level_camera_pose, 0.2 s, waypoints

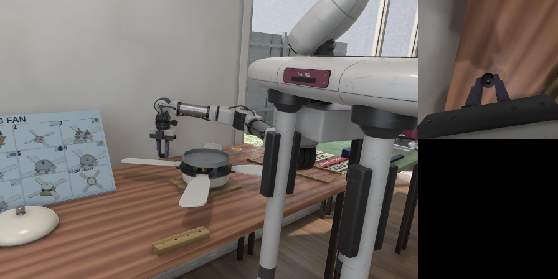R -195 430 1348, 0 100 0, 95 0 -30, 25. Base. Camera 490, 1 25 97, 100 -4 0
R451608587500600500595500470025 B500500500

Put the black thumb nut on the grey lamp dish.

R454594585500600500598500480016
